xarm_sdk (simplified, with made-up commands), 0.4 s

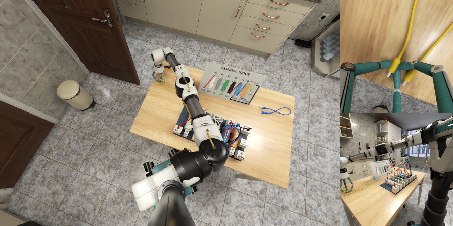R 734 -273 11, 0 0 -100, -62 78 0, 9, tips 0 -17 199, 6 5 197, -6 5 197. Base. Camera 46 -31 1123, 32 -16 -93, -44 -90 0
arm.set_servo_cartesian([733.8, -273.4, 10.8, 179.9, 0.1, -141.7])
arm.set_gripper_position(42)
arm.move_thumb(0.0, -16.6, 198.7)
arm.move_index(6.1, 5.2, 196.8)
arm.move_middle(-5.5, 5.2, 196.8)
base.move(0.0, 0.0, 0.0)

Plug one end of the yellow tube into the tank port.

arm.set_servo_cartesian([729.2, -268.1, 41.5, 179.8, 0.0, -136.6])
arm.set_gripper_position(0)
arm.move_thumb(0.0, 2.6, 191.9)
arm.move_index(4.8, -8.3, 193.8)
arm.move_middle(-5.5, -8.8, 194.8)
base.move(-0.1, 0.1, 0.0)
